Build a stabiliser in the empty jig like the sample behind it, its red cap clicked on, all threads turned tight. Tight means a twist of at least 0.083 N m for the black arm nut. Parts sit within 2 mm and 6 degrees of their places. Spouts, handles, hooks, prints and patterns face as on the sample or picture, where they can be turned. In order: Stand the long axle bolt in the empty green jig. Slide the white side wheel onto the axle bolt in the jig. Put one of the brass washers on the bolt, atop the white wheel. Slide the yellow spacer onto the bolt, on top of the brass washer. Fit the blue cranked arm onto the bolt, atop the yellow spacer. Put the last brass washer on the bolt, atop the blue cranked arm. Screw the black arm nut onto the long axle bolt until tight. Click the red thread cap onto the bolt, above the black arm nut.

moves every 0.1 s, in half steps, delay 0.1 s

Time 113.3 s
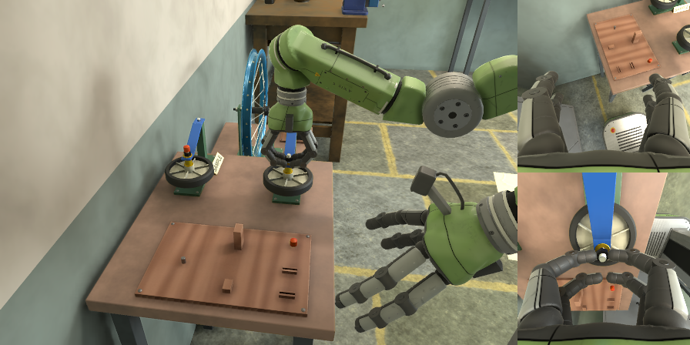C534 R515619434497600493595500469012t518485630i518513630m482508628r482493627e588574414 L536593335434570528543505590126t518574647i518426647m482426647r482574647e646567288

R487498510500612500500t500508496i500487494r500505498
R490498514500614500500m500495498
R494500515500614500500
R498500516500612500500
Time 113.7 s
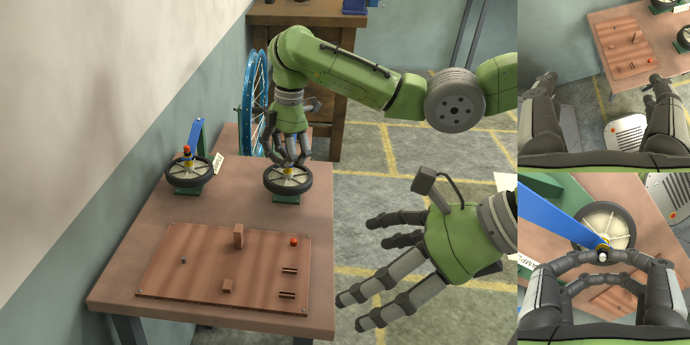C534 R512619436493600496542500409011t518486630i518513631m482507627r482495627e588571414 L536593334434570528543505590126t518574647i518426647m482426647r482574647e646567288

R500500516500610502500t500506497i500490495m500496498
R502500514502596500500t500502499i500496498m500498499r500502499
R504500512502576500500t500499500i500501500m500501500r500499500
R503500508500544500500t500499500
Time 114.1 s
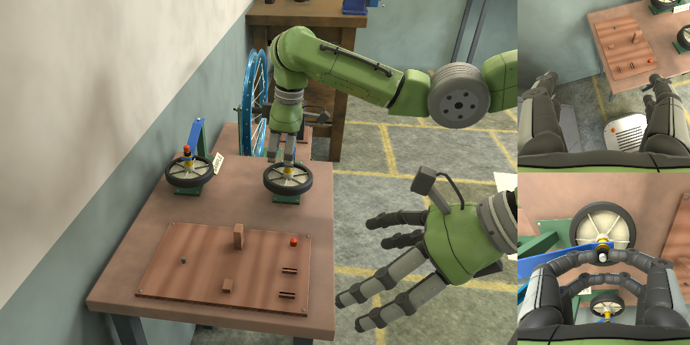C534 R512619439493600502470500405012t518485630i518513631m482507628r482495627e589569414 L536593334434570528543505590126t518574647i518426647m482426647r482574647e646567288

Rt500498500i500502500m500502500r500498500
R500500500500502500500t500498500i500502500m500502500r500498500
Rt500495500i500505500m500506500r500493500
Rt500495500i500507500m500510502r500489502
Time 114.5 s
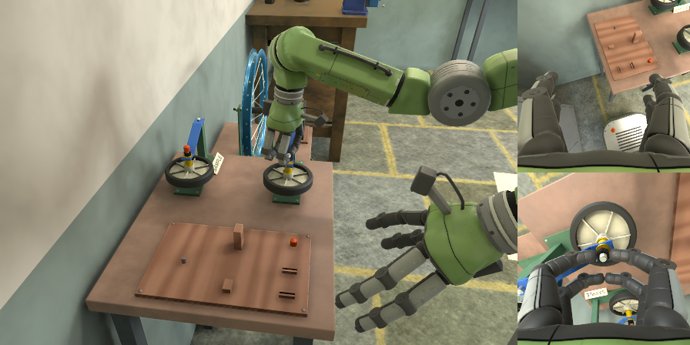C534 R512619440493600503457500410017t518483631i518516631m482509628r482492627e589568414 L536593334434570528543505590126t518574647i518426647m482426647r482574647e646567288

R502498500t500497500i500504500r500489503
Rm500507502
Rt501500500r500496502
R502500498500488500500r500498501
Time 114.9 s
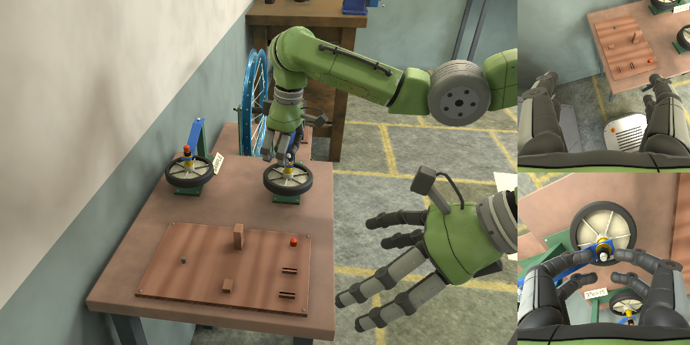C534 R512619440493600503458500409025t518479631i518521631m482519630r482481630e589568414 L536593335434570528543505590126t518574647i518426647m482426647r482574647e646567288

R499500492500456500500
R498498488500422500500m500501501e498516500 Le500498500
R500498484500398500500
R502500484500386500500
